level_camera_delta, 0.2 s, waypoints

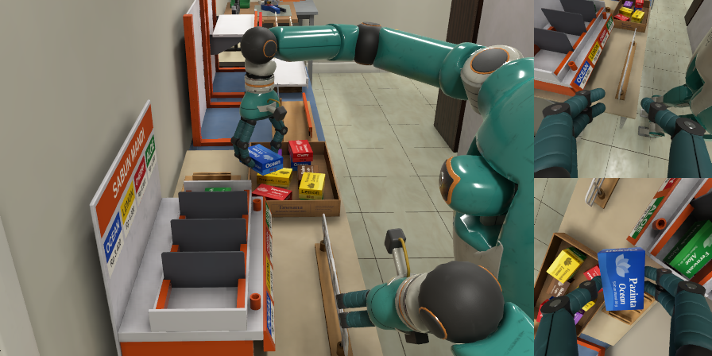R -17 496 1043, 0 100 0, -80 0 -60, 51, tips 0 -34 145, 12 34 146, -12 34 146. L 139 480 547, -13 66 74, 98 -1 18, 49, tips 0 34 146, 12 -33 147, -12 -33 147. Base. Camera 683, 0 47 88, 100 1 0

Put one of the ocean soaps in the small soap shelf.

R489477447500521499486t500508499i500494499m500494499 L500500500500500500501t500501500i500499500m500499500 B500500500
